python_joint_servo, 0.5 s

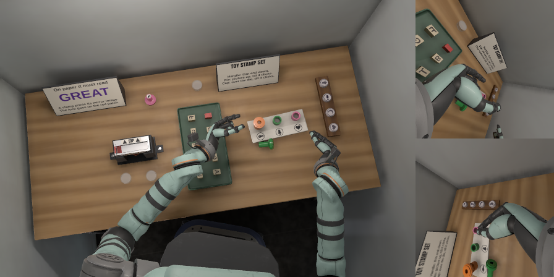R joints 7 13 -6 117 32 -82 147, 501 -209 933, 71 62 -33, 30 -70 -65, 0, tips 12 35 104, 14 43 105, 6 37 59. L joints 12 13 -28 107 25 -42 151, 494 14 960, 52 -84 17, -61 -23 76, 39, tips 13 -4 104, 12 -74 105, 5 -37 62. Torso joints 312. Base. Camera 163 25 2205, 21 5 -98, 17 -99 -2
right.servo_j([0.121, 0.229, -0.101, 2.039, 0.554, -1.435, 2.560])
right.gripper.move(0.000)
right.move_thumb(0.012, 0.035, 0.104)
right.move_index(0.014, 0.043, 0.105)
right.move_middle(0.006, 0.037, 0.059)
left.servo_j([0.205, 0.221, -0.492, 1.863, 0.428, -0.725, 2.633])
left.gripper.move(0.039)
left.move_thumb(0.013, -0.004, 0.104)
left.move_index(0.012, -0.074, 0.105)
left.move_middle(0.005, -0.037, 0.062)
torso.move(0.312)
base.move(0.000, 0.000, 0.000)

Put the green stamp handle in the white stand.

right.servo_j([0.112, 0.314, -0.142, 2.011, 0.606, -1.310, 2.413])
right.gripper.move(0.036)
right.move_thumb(0.012, 0.004, 0.105)
right.move_index(0.012, 0.074, 0.106)
right.move_middle(0.006, 0.037, 0.062)
left.servo_j([0.206, 0.221, -0.492, 1.863, 0.427, -0.725, 2.632])
left.move_index(0.012, -0.075, 0.105)
